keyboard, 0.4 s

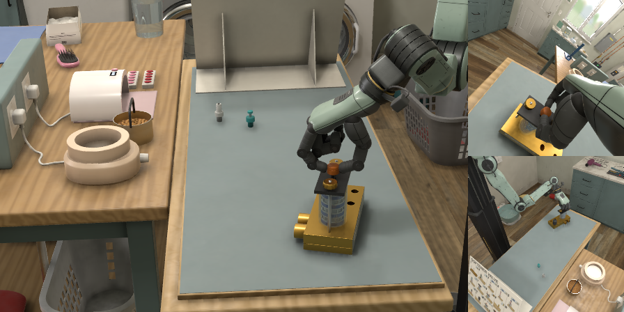R 157 657 1265, -1 100 0, -98 -1 21, 9, tips 23 35 129, 24 73 132, 8 54 76, -14 51 68. Base. Camera 808, -1 44 90, 100 3 0

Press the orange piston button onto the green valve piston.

> r4 z11 thumb 0 -7 0 index -1 9 -1 middle 0 0 6 ring 0 -1 5
